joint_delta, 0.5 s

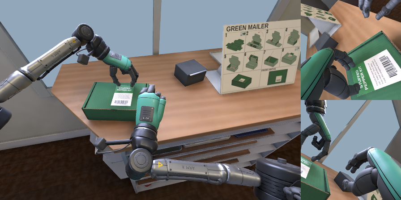R joints 39 21 -80 121 -55 -98 74, 441 2 136, 80 -16 -58, 57 -7 82, 23, tips 15 28 124, 23 66 126, 6 66 126, -10 40 66, -21 39 60. L joints 71 32 -59 70 -83 77 122, 567 104 101, 2 -3 -100, -5 100 -4, 40, tips 14 -19 124, 24 -74 125, 6 -74 125, -10 -40 66, -22 -39 59. Torso joints 288. Base. Head 0 42. Camera 118 -1 473, 69 0 -73, 0 -100 0

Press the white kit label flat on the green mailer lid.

R497562513554511506502501t500500500i500500500m500500500r500500500l500500500 L497506500512499497504499t500500500m500500500r500500500l500500500 B500500500
